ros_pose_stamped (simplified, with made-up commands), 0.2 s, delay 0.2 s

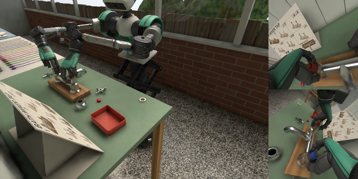R 618 -91 959, 0 -1 -100, 21 98 -1, 44, tips 15 17 124, 24 75 126, 6 75 126, -10 43 56, -22 42 51. L 619 88 959, -1 0 -100, -95 -31 1, 43, tips 16 -16 124, 25 -74 126, 7 -75 126, -10 -43 56, -22 -42 51. Base. Camera 942 839 1380, -61 -56 -56, -66 75 -4
right_pose: {position: {x: 0.6179, y: -0.0909, z: 0.9592}, orientation: {x: -0.104, y: -0.995, z: 0.007, w: 0.001}}
right_gripper: {position: 0.0435}
right_thumb: {thumb_x: 0.0151, thumb_y: 0.0165, thumb_z: 0.1244}
right_index: {index_x: 0.0236, index_y: 0.0754, index_z: 0.1255}
right_middle: {middle_x: 0.0059, middle_y: 0.0747, middle_z: 0.1256}
right_ring: {ring_x: -0.0100, ring_y: 0.0432, ring_z: 0.0556}
right_little: {little_x: -0.0219, little_y: 0.0418, little_z: 0.0508}
left_pose: {position: {x: 0.6185, y: 0.0879, z: 0.9587}, orientation: {x: 0.809, y: -0.588, z: -0.004, w: 0.000}}
left_gripper: {position: 0.0434}
left_thumb: {thumb_x: 0.0156, thumb_y: -0.0159, thumb_z: 0.1245}
left_index: {index_x: 0.0248, index_y: -0.0739, index_z: 0.1255}
left_middle: {middle_x: 0.0069, middle_y: -0.0748, middle_z: 0.1258}
left_ring: {ring_x: -0.0100, ring_y: -0.0431, ring_z: 0.0559}
left_little: {little_x: -0.0220, little_y: -0.0419, little_z: 0.0507}
base: {forward: 0.0000, left: 0.0000, turn_left: 0.000}

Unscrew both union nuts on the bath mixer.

right_pose: {position: {x: 0.6165, y: -0.0901, z: 0.9586}, orientation: {x: -0.516, y: -0.857, z: 0.005, w: 0.000}}
right_gripper: {position: 0.0502}
right_thumb: {thumb_x: 0.0150, thumb_y: 0.0138, thumb_z: 0.1244}
right_index: {index_x: 0.0238, index_y: 0.0791, index_z: 0.1255}
right_middle: {middle_x: 0.0059, middle_y: 0.0793, middle_z: 0.1256}
right_ring: {ring_x: -0.0099, ring_y: 0.0406, ring_z: 0.0634}
right_little: {little_x: -0.0215, little_y: 0.0397, little_z: 0.0567}
left_pose: {position: {x: 0.6183, y: 0.0879, z: 0.9584}, orientation: {x: 0.485, y: -0.875, z: -0.002, w: 0.001}}
left_gripper: {position: 0.0499}
left_thumb: {thumb_x: 0.0155, thumb_y: -0.0134, thumb_z: 0.1245}
left_index: {index_x: 0.0243, index_y: -0.0784, index_z: 0.1255}
left_middle: {middle_x: 0.0066, middle_y: -0.0787, middle_z: 0.1258}
left_ring: {ring_x: -0.0099, ring_y: -0.0406, ring_z: 0.0625}
left_little: {little_x: -0.0216, little_y: -0.0398, little_z: 0.0566}
base: {forward: -0.0002, left: 0.0000, turn_left: 0.000}
